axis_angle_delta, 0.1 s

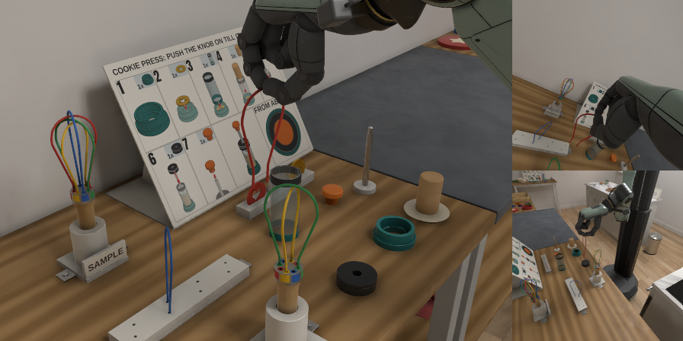R 656 190 335, 35 -9 -93, 82 -45 35, 0, tips 22 48 128, 25 64 131, 8 53 80, -13 50 72. Camera 398 775 567, 37 -80 -46, -91 -42 0

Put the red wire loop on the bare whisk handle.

position: -2.5 2.0 3.6; rotation: 0.11 0.05 -0.99 8.6; thumb: 0.1 0.2 -0.1; index: 0.0 -0.3 -0.2; middle: 0.0 0.0 0.0; ring: 0.0 0.0 0.1
